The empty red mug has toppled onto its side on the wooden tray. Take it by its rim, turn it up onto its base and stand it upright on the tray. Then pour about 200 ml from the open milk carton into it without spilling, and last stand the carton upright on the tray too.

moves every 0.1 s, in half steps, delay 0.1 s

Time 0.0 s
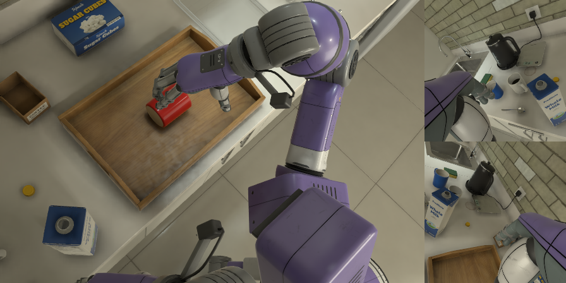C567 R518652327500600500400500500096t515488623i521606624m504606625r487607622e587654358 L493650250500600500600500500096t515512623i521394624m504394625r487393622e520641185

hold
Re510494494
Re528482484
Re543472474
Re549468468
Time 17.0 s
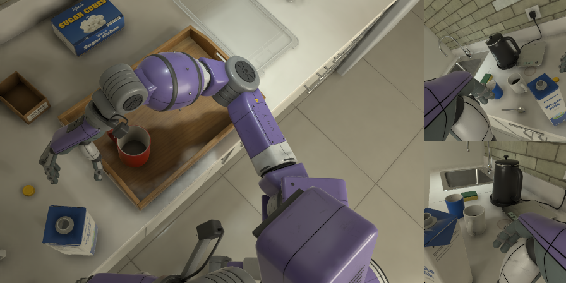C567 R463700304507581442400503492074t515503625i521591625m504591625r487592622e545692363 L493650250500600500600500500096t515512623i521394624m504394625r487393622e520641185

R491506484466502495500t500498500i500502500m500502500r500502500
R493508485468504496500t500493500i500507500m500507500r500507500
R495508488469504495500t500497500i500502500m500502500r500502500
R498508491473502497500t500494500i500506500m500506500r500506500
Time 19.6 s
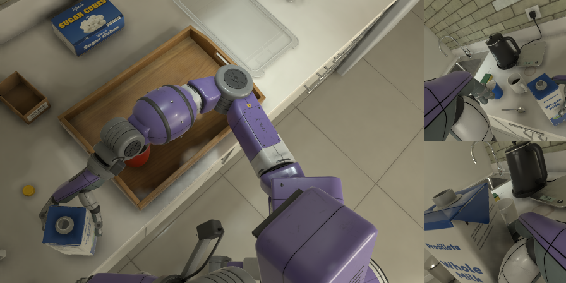C567 R464715279509557418400506493079t515500624i521595626m504595625r488595622e545700363 L493650250500600500600500500096t515512623i521394624m504394625r487393622e521641185

Rt500506500i500496500m500495500r500495500
Rt500506500i500496500m500495500r500495500
Rt500506500i500496500m500495500r499495500
Rt500501500i500496500m500495500r499495500
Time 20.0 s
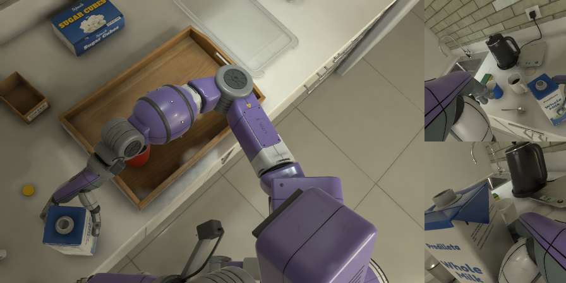C567 R464715279509557418400506493068t515506624i521590626m504589625r488589622e545700363 L493650250500600500600500500096t515512623i521394624m504394625r487393622e521641185

Ri500496500m500495500r500495500
Ri500496500m501500500r500495500
Ri500496500m500501500r500501500
Rt500505500i500499500m500499500r500499500
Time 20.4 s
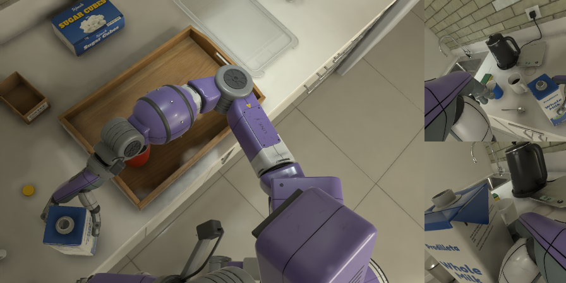C567 R464715279509557418400505493067t515505624i521586626m504587625r487585622e545700363 L493650250500600500600500500096t515512623i521394624m504394625r487393622e521641185

Rt500514500i500496500m500496500
Rt501521499i500491500m500493499r500497500
Rt501522498i500489499
Rt501522498i500488499m500492499r500497500
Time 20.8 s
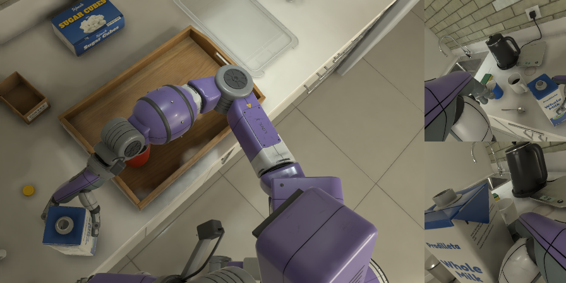C567 R464715279509557418400506493063t516508624i521586626m504586625r487586622e545700363 L493650250500600500600500500096t515512623i521394624m504394625r487393622e521641185

Rt500521498r500496500
hold
hold
R500478500
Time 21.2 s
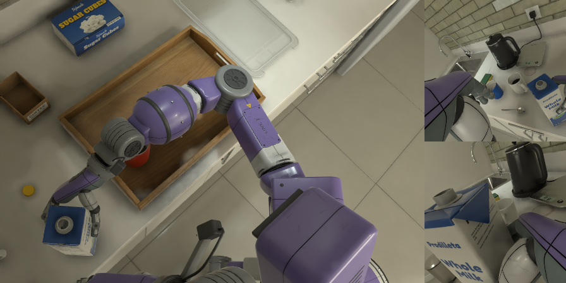C567 R464715279509557418400506493062t516508624i521585625m504585625r487585622e545700363 L493650250500600500600500500096t515512623i521394624m504394625r487393622e521641185

R500456500
R500432500
R500424500
R498430501
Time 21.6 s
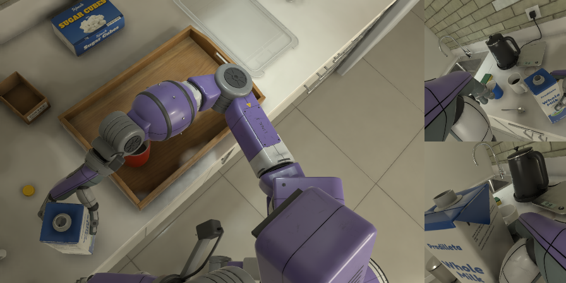C567 R464703279509557418400506494062t514508624i521585625m504586625r487585622e543697362 L493650250500600500600500500096t515512623i521394624m504394625r487393622e521641185

R500448500
R500472500
R501488502
hold
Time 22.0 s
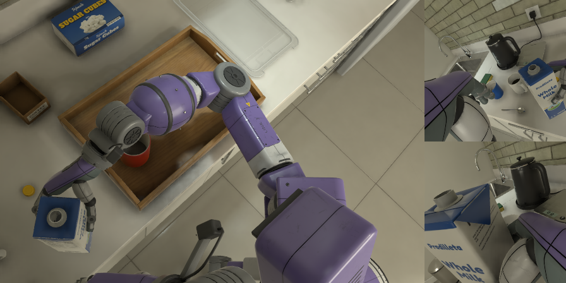C567 R464697279509557418400506493062t514508624i521585625m504586625r487585622e541696361 L493650250500600500600500500096t515512623i521394624m504394625r487393622e521641185

hold
R501492502498502491500t503521498
R505488503497504484500e496488498
R513484510495506475500e500486500
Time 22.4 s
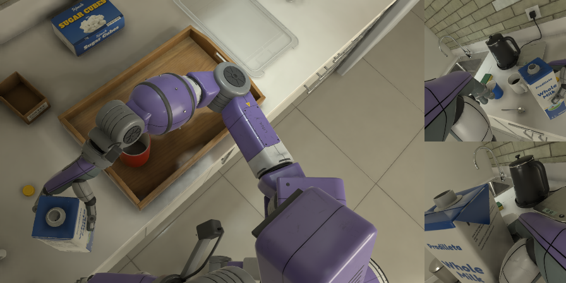C567 R464695279511556418401511495062t515508624i521585625m504586625r487585622e541695361 L493650250500600500600500500096t515512623i521394624m504394625r487393622e521641185

R521484516494508471500e510484505
R535484525493508467500
R546490532493508464500
R557494538493508464500
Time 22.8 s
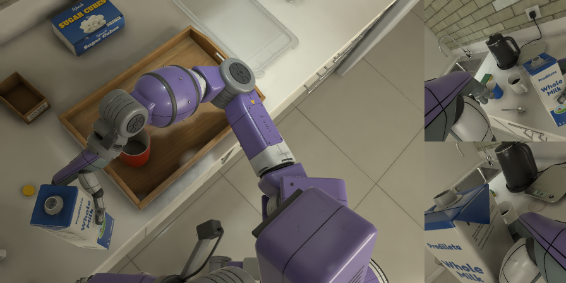C567 R472693284518548414406534499062t515508624i521585625m504586625r487585622e545692363 L493650250500600500600500500096t515512623i521394624m504394625r487393622e520641185

R565498545494508466500
R573502548493508464500
R575504551493508464500
R580508553493508464500
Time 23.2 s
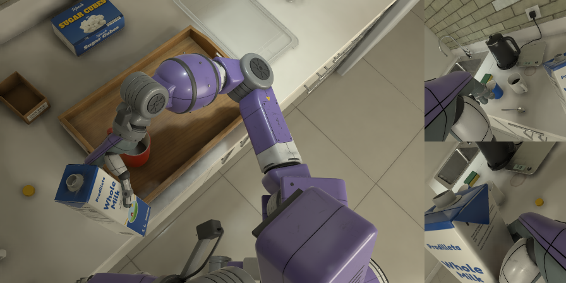C567 R486693293523538410417556503062t514508624i521585625m504586625r487585622e558692368 L493650250500600500600500500096t515512623i521394624m504394625r487393622e520641185

R582512556493508464500
R582516556493508464500
R581520557493506461500
R577520556492506462500
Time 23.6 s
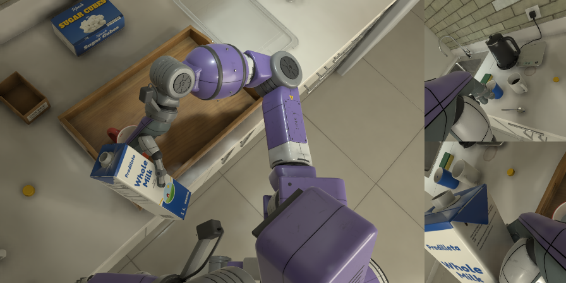C567 R503695304525527407434575504062t514509624i521585625m504586625r487586622e576691370 L493650250500600500600500500096t515512623i521394624m504394625r487393622e520641185

R572524554492508462500
R566526549493508464500e563500496
R558528543494506463500e549502495
R544526536494506466500t504521498i499489500
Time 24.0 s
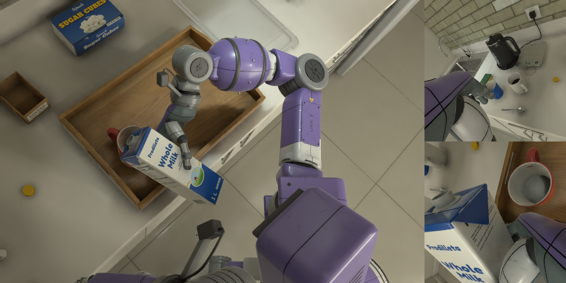C567 R517700314525515404455589502062t514509624i521585625m504586625r487586622e589690369 L493650250500600500600500500096t515512623i521394624m504394625r487393622e520641185

R533526530494506468500
R521524521494506471500
R514522517495506473500
R506520510496504477500
